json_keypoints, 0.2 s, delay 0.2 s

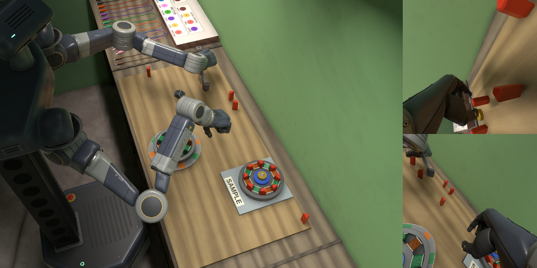R 556 -180 957, -1 0 -100, 96 28 -1, 12, tips 15 27 124, 15 66 125, 7 43 74, -10 40 66, -21 39 59. L 667 251 868, -13 66 -74, -98 -19 0, 18, tips 15 -23 125, 15 -71 126, 7 -42 71, -10 -40 63, -22 -40 58. Base. Camera 220 -947 2011, 22 58 -79, 94 -34 0
{"right": {"points": [557.3, -180.2, 1077.5, 540.3, -184.4, 957.6, 571.5, -175.3, 957.3], "thumb": [15.0, 27.0, 124.2], "index": [15.4, 65.8, 125.1], "middle": [6.6, 43.1, 74.0], "ring": [-9.8, 40.4, 65.5], "little": [-21.1, 39.2, 59.4]}, "left": {"points": [682.3, 172.0, 956.9, 648.3, 247.7, 868.2, 686.1, 255.0, 868.2], "thumb": [14.6, -22.9, 124.6], "index": [14.7, -70.7, 125.8], "middle": [6.7, -42.1, 70.6], "ring": [-10.0, -39.7, 63.4], "little": [-21.9, -39.6, 57.6]}, "base": [0.0, 0.0, 0.000]}

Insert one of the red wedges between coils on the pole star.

{"right": {"points": [606.1, -85.5, 1041.0, 590.2, -82.0, 921.0, 622.0, -88.4, 921.0], "thumb": [15.1, 26.9, 124.1], "index": [15.3, 65.8, 125.1], "middle": [5.8, 43.4, 73.4], "ring": [-9.8, 40.4, 65.4], "little": [-21.5, 38.8, 58.9]}, "left": {"points": [647.7, 259.0, 1005.5, 615.2, 288.3, 892.1, 651.2, 302.7, 892.1], "thumb": [14.8, -22.0, 124.6], "index": [14.6, -70.6, 125.7], "middle": [6.7, -42.1, 72.6], "ring": [-9.9, -40.7, 66.5], "little": [-20.8, -39.5, 58.9]}}
